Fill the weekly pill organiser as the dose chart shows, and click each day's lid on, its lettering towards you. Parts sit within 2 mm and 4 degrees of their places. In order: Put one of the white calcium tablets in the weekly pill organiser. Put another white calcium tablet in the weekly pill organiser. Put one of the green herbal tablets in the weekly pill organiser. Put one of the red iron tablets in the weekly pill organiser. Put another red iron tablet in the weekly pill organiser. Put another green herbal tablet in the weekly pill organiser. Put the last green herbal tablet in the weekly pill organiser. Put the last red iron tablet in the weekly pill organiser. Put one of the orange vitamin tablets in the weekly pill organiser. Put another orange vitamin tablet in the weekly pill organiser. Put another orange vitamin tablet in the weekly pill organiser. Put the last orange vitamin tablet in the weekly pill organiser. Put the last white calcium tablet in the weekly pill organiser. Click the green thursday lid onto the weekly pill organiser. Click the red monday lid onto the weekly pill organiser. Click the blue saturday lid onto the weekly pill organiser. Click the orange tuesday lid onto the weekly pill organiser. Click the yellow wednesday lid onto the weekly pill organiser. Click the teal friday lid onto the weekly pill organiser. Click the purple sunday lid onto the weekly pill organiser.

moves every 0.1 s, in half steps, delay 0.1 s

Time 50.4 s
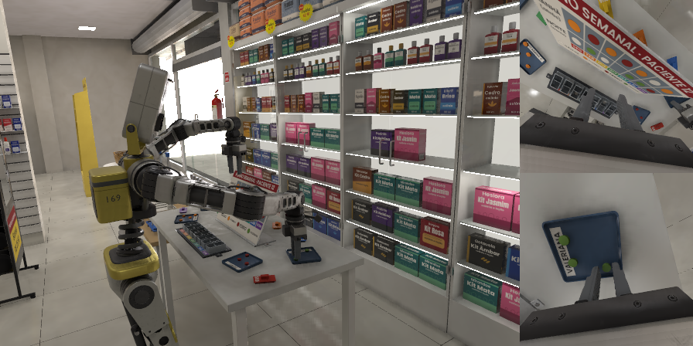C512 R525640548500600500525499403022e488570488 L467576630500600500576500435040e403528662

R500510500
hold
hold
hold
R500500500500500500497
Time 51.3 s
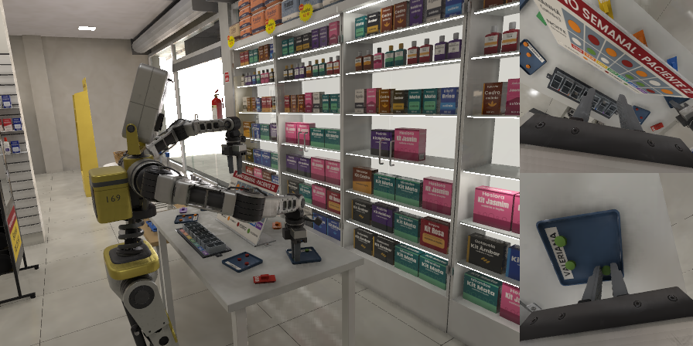C512 R525642548500600500525500403015e487571488 L467576630500600500576500435040e403528662

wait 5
R498472501
R490444503
R460430514500498500500
R423436525500494500500
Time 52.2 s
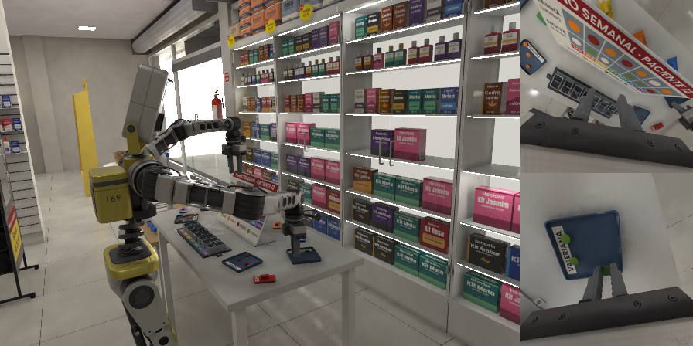C512 R524636548500600500525500403015e487569487 L467576630500600500576500435040e403528662

R398454533500492500500
R385476538500490500500
R378494542499490503500
R377500544499488503500e510502533
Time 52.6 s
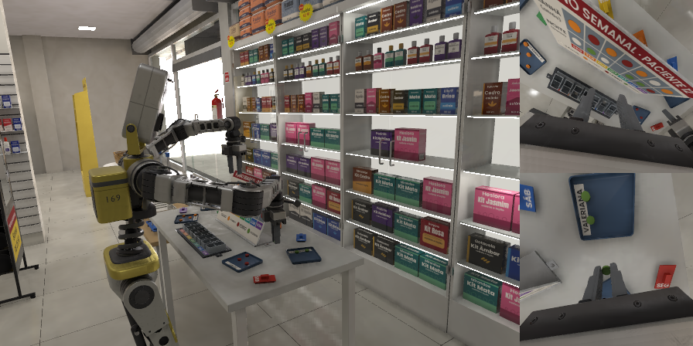C512 R504626555501600500530500405015e487566484 L467576630500600500576500435040e403528662

R377502549500488500500
R379500552500488500500
R380500556501488502500
R383502557501488502500
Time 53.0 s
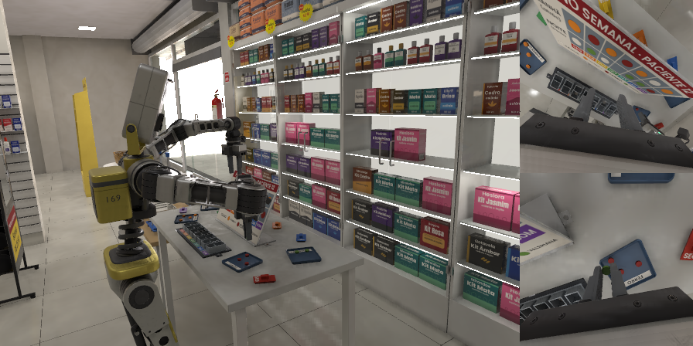C512 R478626565501600500539499408015e490567494 L467576630500600500576500435040e403528662

R385502560501488502500
R388504561500488500500
R390514562500490500500
R397526559501494502500
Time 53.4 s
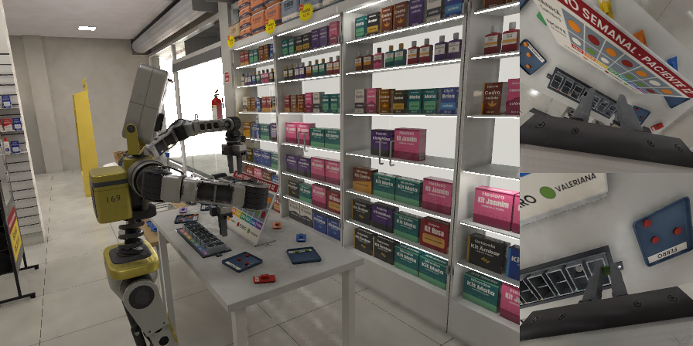C512 R453627578501600500547499412015e490571516 L467576630500600500576500435040e403528662

R430536540
R465540520
R489532505
R499518503500498500500
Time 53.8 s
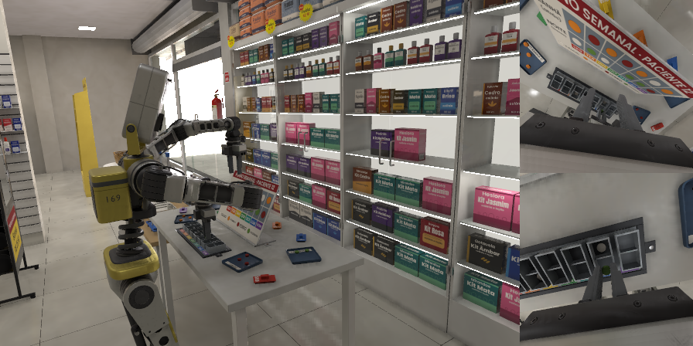C512 R437634586500600500549500413015e485577533 L467576630500600500576500435040e403528662

R500508500
hold
hold
hold
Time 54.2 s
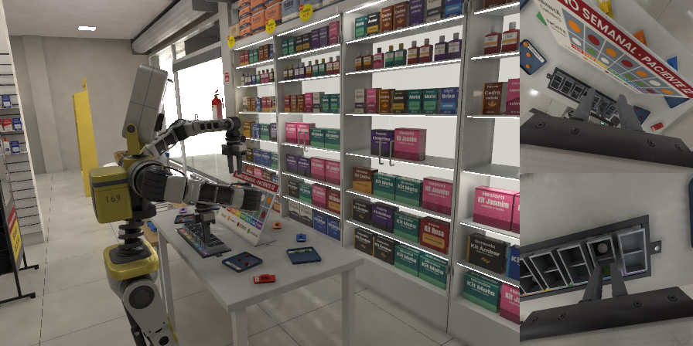C512 R437636587500600500550500413015e485579533 L467576630500600500576500435040e403528662

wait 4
R499500498501500502535
hold
hold
hold
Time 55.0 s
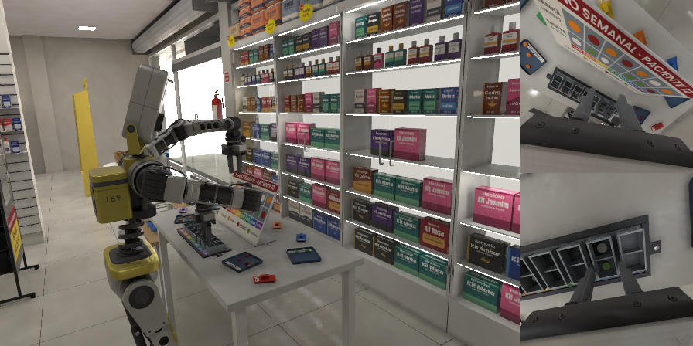C512 R437636586500600500550500413050e485579532 L467576630500600500576500435040e403528662

R500496500
R500478500
R500462500
R500472500
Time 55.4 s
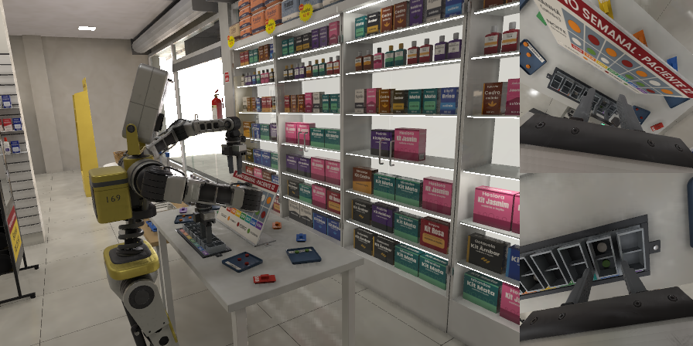C512 R437634587499600500550500413050e485578532 L467576630500600500576500435040e403528662

hold
hold
hold
hold
R520498481500508500476
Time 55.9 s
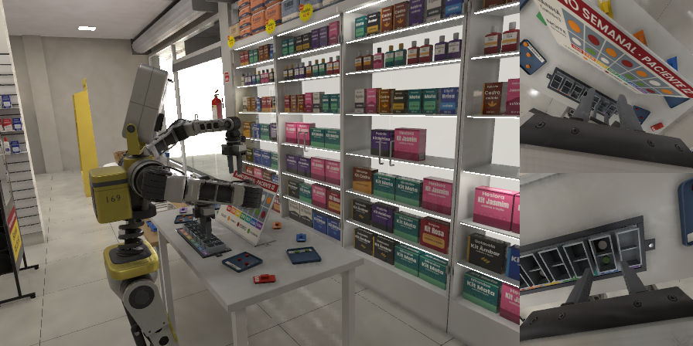C512 R437631587500600500550500413050e486576533 L467576630500600500576500435040e403528662

R542498459499516498500
R562496437500528500500
R572496425500540500500
R576496419500548500500
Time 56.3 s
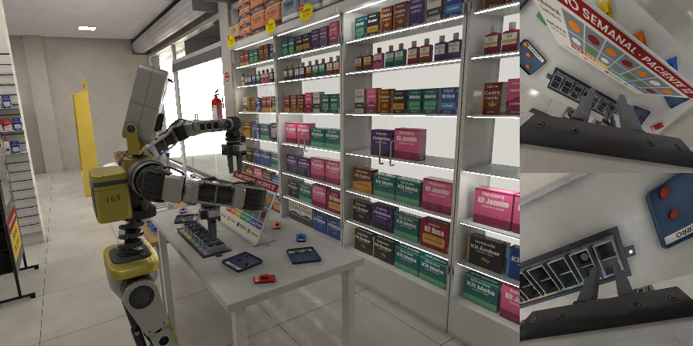C512 R447630577500600500536500407026e489575521 L467576630500600500576500435040e403528662

R578496418499552498500
R578496420499552498500
R578498420500550500500
R578500420500546500500
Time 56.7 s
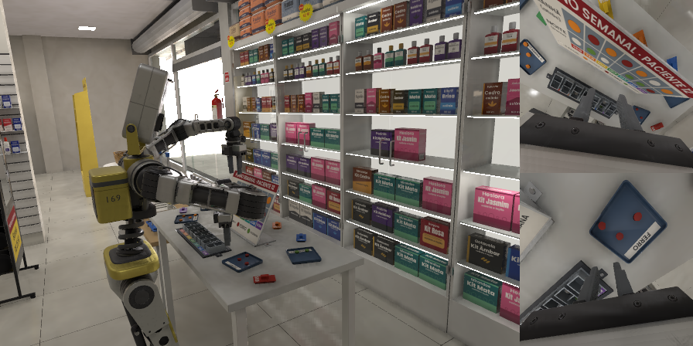C512 R463629559500600501498501400026e489572495 L467576630500600500576500435040e403528662

R575502422497540499500
R561510438497526499500
R542520459
R520520478500502500500
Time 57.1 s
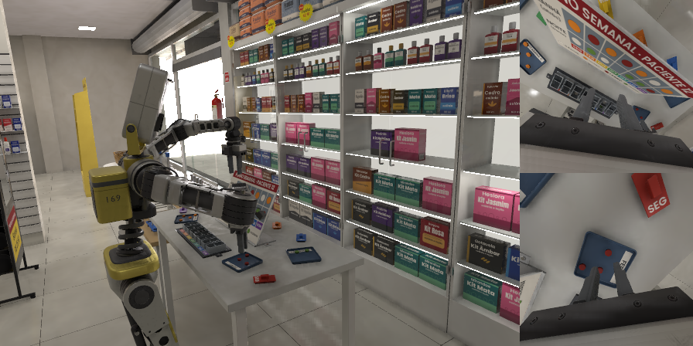C512 R478631545500600500474500403026e482568474 L467576630500600500576500435040e403528662

R507514492
R500508500
hold
hold
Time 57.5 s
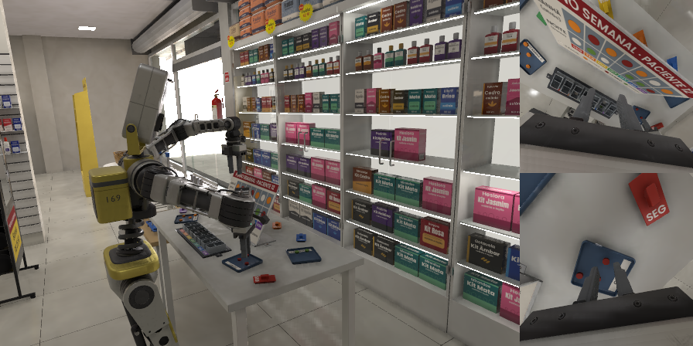C512 R479633543500600500474500404026e480569471 L467576630500600500576500435040e403528662

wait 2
R500520500500510500500e502500504
R501538502500518500500
R502538499500514500500
R500528500
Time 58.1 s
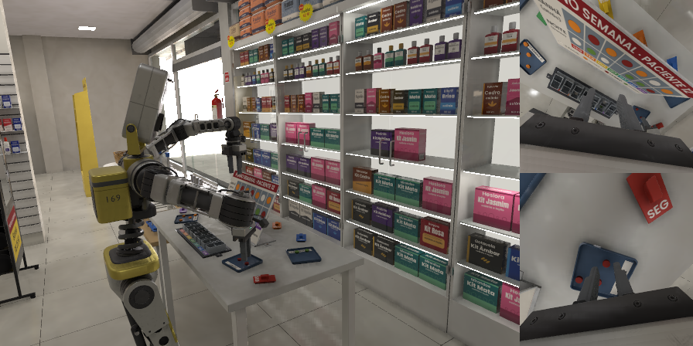C512 R479637543500600500467500406026e481569472 L467576630500600500576500435040e403528662

R500518500
R500510500
R500504500
R500502500
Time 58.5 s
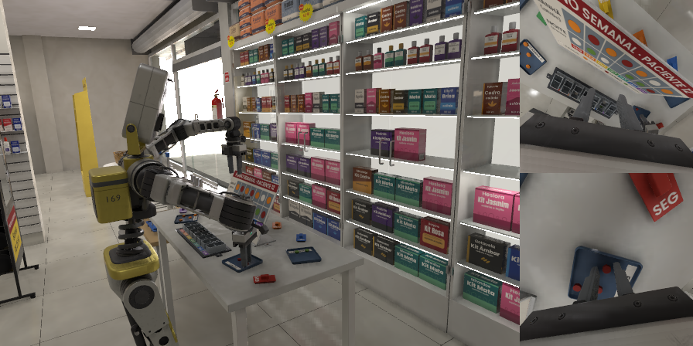C512 R479642543500600500465500406026e480571472 L467576630500600500576500435040e403528662

R500500500500500500497
hold
R500500500500500500497
R500500500500500500497
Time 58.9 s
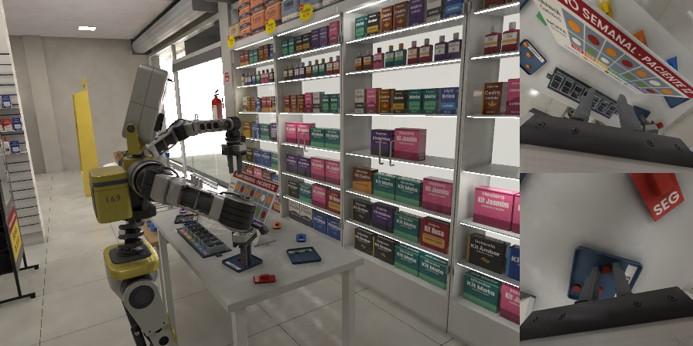C512 R479642543500600500465500406023e480571473 L467576630500600500576500435040e403528662

R500500500500500500497
R500500500500500500497
R500500500500500500497
R500500500500500500497
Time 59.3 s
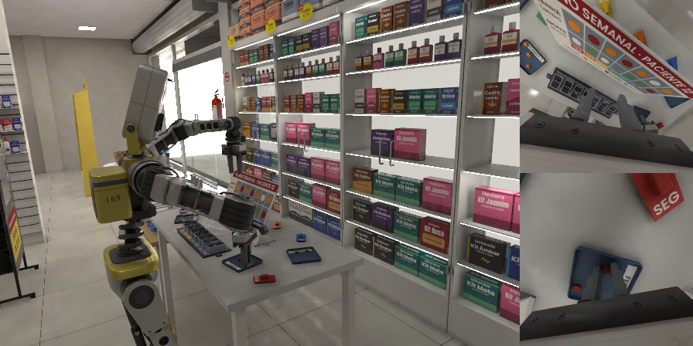C512 R479642543500600500465500406017e480571473 L467576630500600500576500435040e403528662

R500500500500500500497
hold
R500500500500500500497
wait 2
R500472500
R495442507500498500500
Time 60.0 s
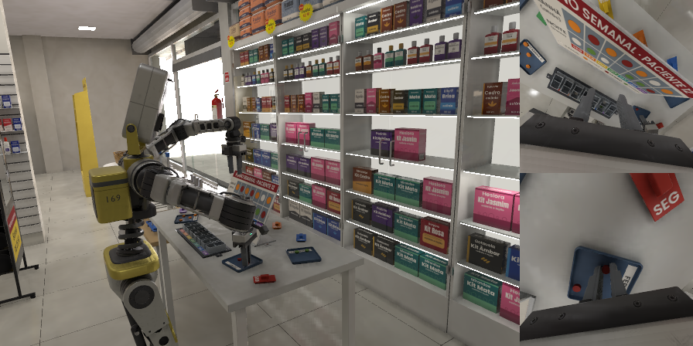C512 R479642543500600500465500406014e480571473 L467576630500600500576500435040e403528662

R476428537500490500500
R454434568500480500500
R439456591500470500500
R430482605500462500500e541506630
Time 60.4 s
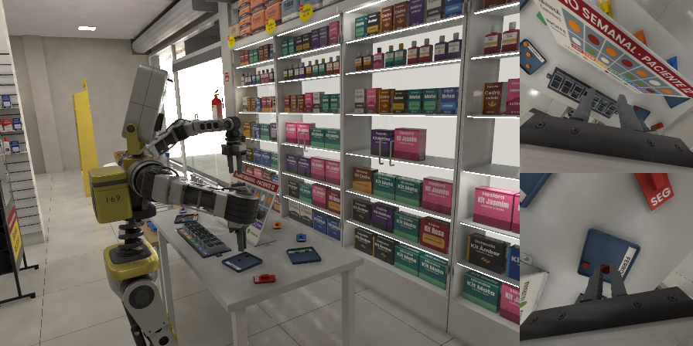C512 R474629550500600500472500404014e484569479 L467576630500600500576500435040e403528662

R425498609500458500500e528510645
R425500609500454500500
R423500610500452500500
R423500610500452500500
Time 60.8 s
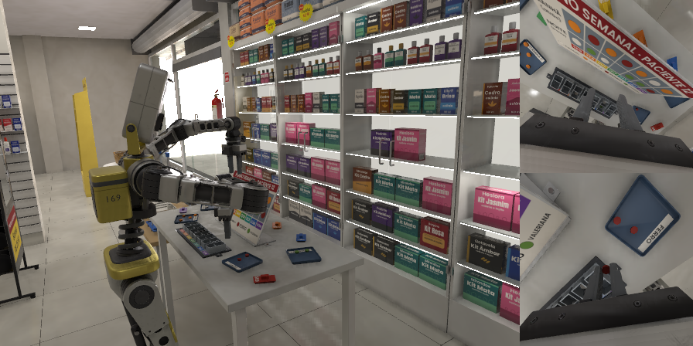C512 R459626573500600500503500400014e491571509 L467576630500600500576500435040e403528662

R423500610500454500500
R424502608501456502500
R426510607503462501500
R432520601503468501500
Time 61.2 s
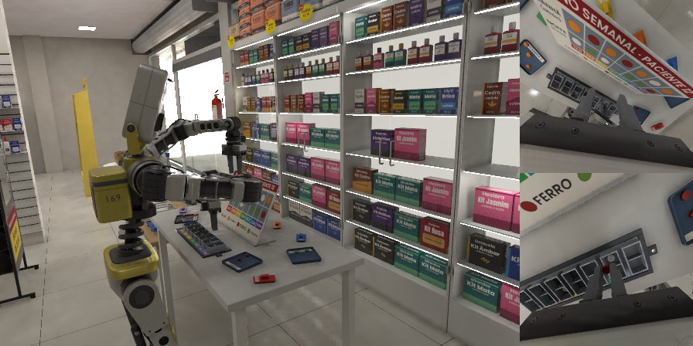C512 R443627597500600499536499407014e485572538 L467576630500600500576500435040e403528662

R453534571
R476542537502494499500
R493536513
R497520504
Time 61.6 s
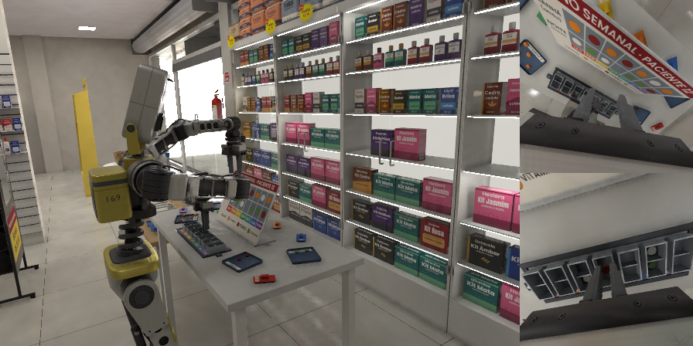C512 R432633612501600499550499413014e475575554 L467576630500600500576500435040e403528662

R500508500
hold
hold
hold
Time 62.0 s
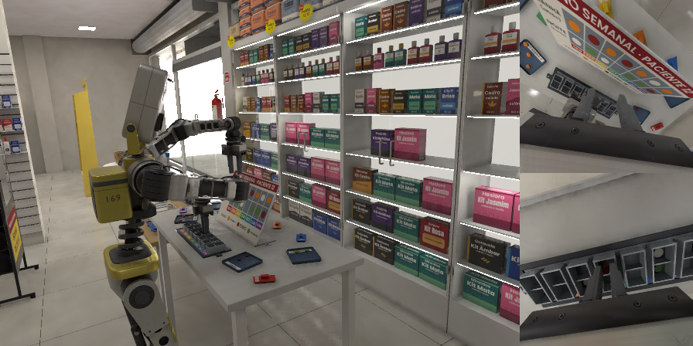C512 R432636613501600500550499413014e474576554 L467576630500600500576500435040e403528662

hold
R500500500500500500536
hold
hold
hold
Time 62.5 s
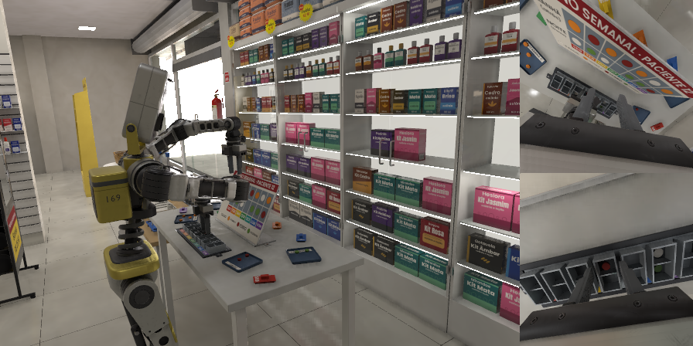C512 R432636613501600500550500413050e474576554 L467576630500600500576500435040e403528662

R501490502
R501468502
R500464500
R500480500
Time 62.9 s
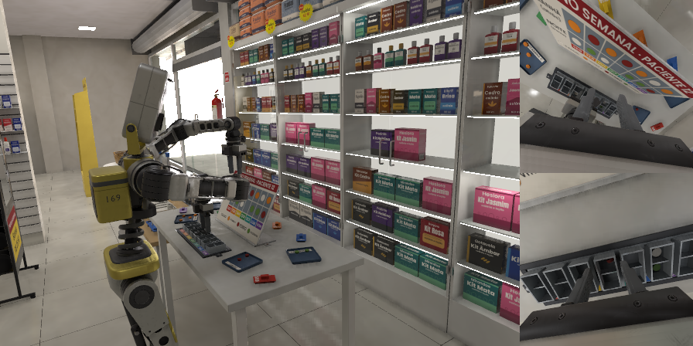C512 R432633613501600500550500413050e474574555 L467576630500600500576500435040e403528662

hold
hold
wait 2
R500500500501500502460
R500500500501500502460
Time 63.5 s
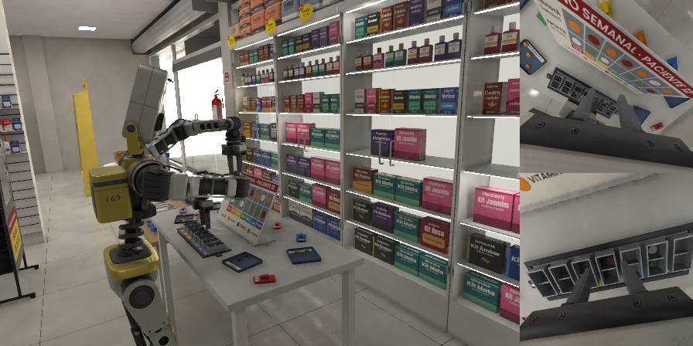C512 R432630613501600500550500413050e475573555 L467576630500600500576500435040e403528662

R499500498500500500462
hold
R500500500
hold
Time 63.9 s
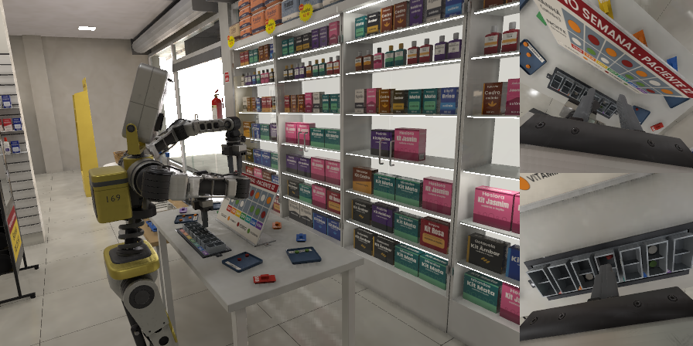C512 R432630613501600500550500413000e475573554 L467576630500600500576500435040e403528662

R503510501
R505526502499500503500
R507536501
R505536502
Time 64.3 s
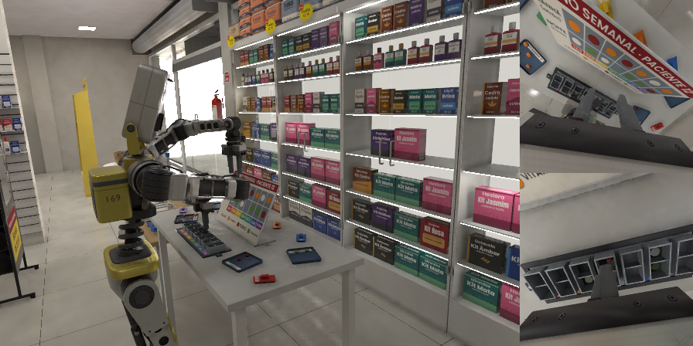C512 R433634613499600500550500413000e475574554 L467576630500600500576500435040e403528662

R503528501
R500518500
R500508500
hold
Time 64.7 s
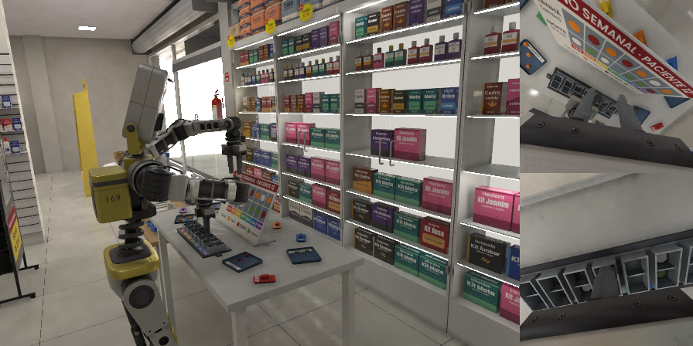C512 R433639613499600500550500413000e474577554 L467576630500600500576500435040e403528662

R499502498
R497502495
R496502493
R494502492
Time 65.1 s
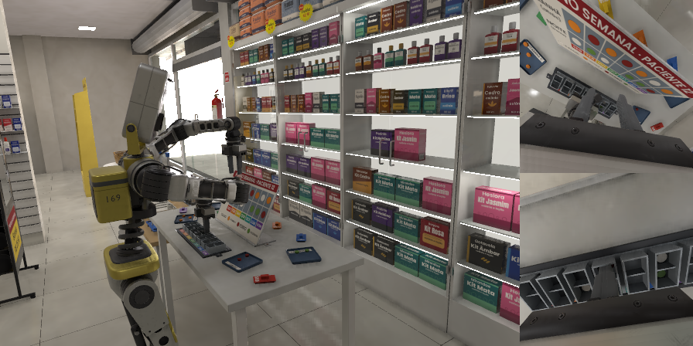C512 R433639612500600500550500413000e474577553 L467576630500600500576500435040e403528662

R494504492
hold
R500496496
R501478497
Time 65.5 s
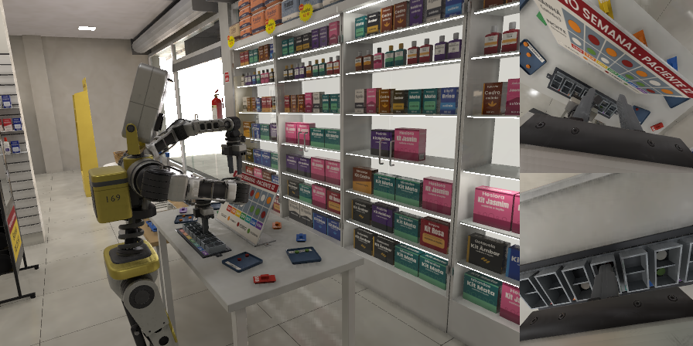C512 R432639612500600500550501413000e474577553 L467576630500600500576500435040e403528662

R502464499
R500460500
R500470500
R500484500
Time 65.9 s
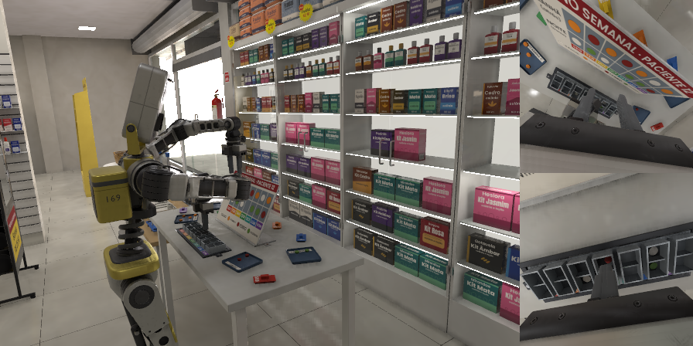C512 R432632611499600500550500413000e475574553 L467576630500600500576500435040e403528662

R500496500500500500540
hold
hold
hold
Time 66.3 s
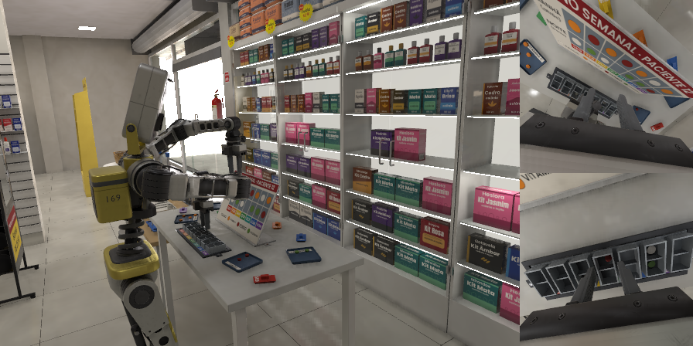C512 R432631611499600500550500413040e476573553 L467576630500600500576500435040e403528662

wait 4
R500500500500500500460
hold
hold
hold
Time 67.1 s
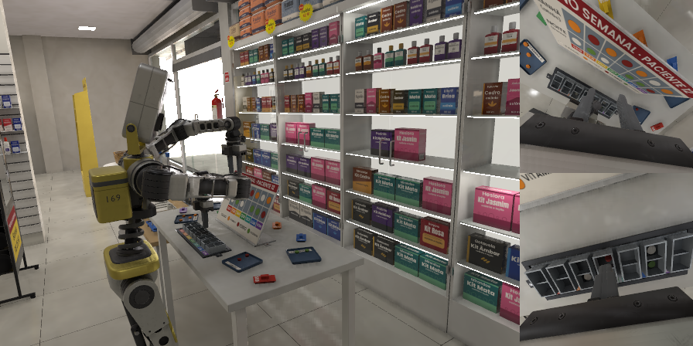C512 R432631611499600500550500413000e476573553 L467576630500600500576500435040e403528662

R499510498
R498526496
R500536496
R501534497
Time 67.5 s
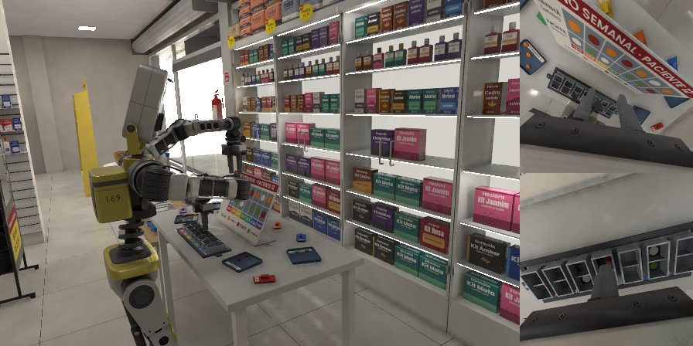C512 R432634611499600500550500413000e475574553 L467576630500600500576500435040e403528662

R500528500
R500518500
R500508500
hold
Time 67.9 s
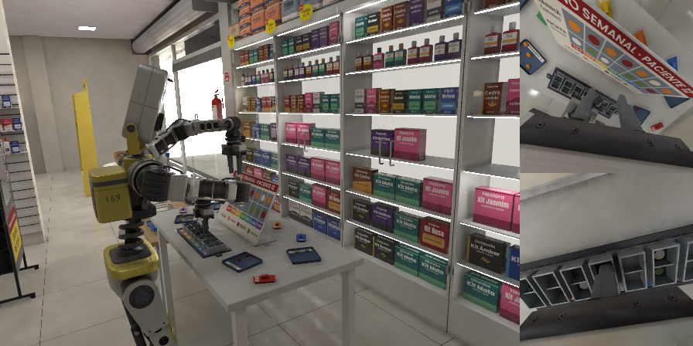C512 R432639611499600500550500413000e475577553 L467576630500600500576500435040e403528662

R501506502
R502506504
R501506506
R502506508
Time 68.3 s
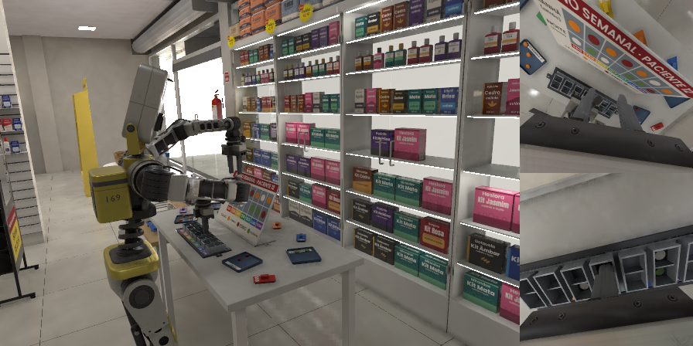C512 R432639611500600500550500413000e475577553 L467576630500600500576500435040e403528662

R502506508
R501506506 L500500500
R500504504
hold
